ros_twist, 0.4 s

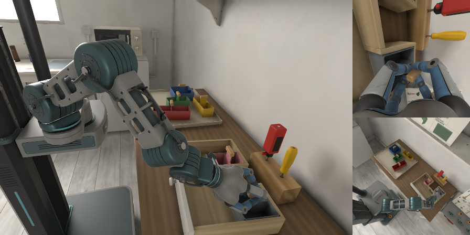R 607 -443 97, 83 -10 -55, 31 -74 59, 11, tips 0 -10 156, 19 0 156, 0 20 156, -11 0 156. Base. Camera 267 -742 562, 25 84 -49, 97 -26 5

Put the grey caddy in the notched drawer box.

twist: {linear: {x: 0.000, y: -0.001, z: -0.013}, angular: {x: 0.00, y: 0.01, z: 0.00}}
gripper: {position: 0.000}
thumb: {thumb_x: 0.000, thumb_y: -0.003, thumb_z: 0.000}
index: {index_x: 0.000, index_y: 0.001, index_z: -0.002}
middle: {middle_x: 0.000, middle_y: 0.000, middle_z: -0.002}
ring: {ring_x: 0.000, ring_y: 0.000, ring_z: -0.003}
cmd_vel: {linear: {x: 0.000, y: 0.000}, angular: {z: 0.000}}
